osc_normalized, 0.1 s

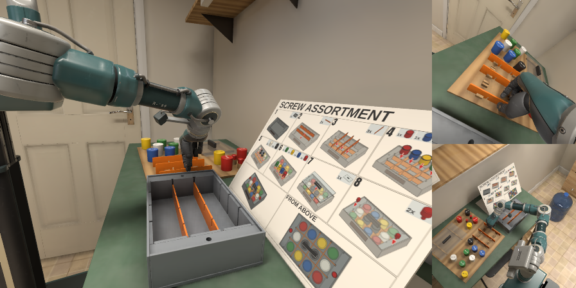R 467 -291 934, 0 6 -100, 9 99 6, 3, tips 15 33 125, 16 60 126, 7 43 74, -10 40 66, -22 39 60. Base. Camera 284 -881 1162, 42 88 -25, 91 -42 3

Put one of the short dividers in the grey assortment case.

[-0.005, -0.004, -0.032, 0.000, 0.000, 0.000, 0.93, 0.000, 0.000, 0.000, 0.000, 0.000, 0.000, 0.000, 0.000, 0.000, 0.000, 0.000, 0.000, 0.000, 0.000, 0.000, 0.000, 0.000, 0.000]
